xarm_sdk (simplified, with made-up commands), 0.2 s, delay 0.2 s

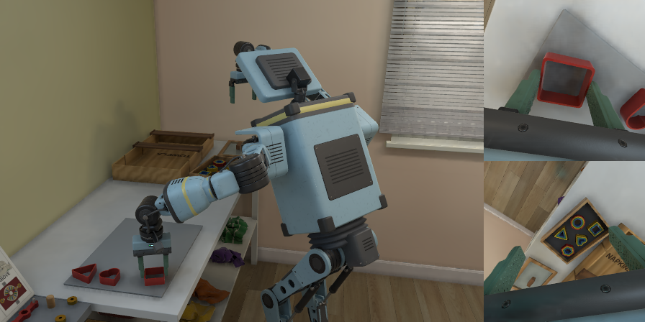R 431 20 411, 0 0 -100, 0 100 0, 110. L -2 708 41, 0 0 -100, 47 88 0, 59. Base. Camera -1098 1235 841, 74 -58 -35, -62 -79 1
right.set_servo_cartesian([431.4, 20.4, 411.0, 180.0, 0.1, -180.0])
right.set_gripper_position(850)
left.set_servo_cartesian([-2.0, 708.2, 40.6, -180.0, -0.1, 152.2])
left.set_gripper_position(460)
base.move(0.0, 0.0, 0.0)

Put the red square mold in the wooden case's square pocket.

right.set_servo_cartesian([431.4, 20.2, 411.0, 180.0, 0.1, -180.0])
left.set_servo_cartesian([19.2, 688.7, 89.5, -179.8, -0.3, 150.7])
left.set_gripper_position(416)
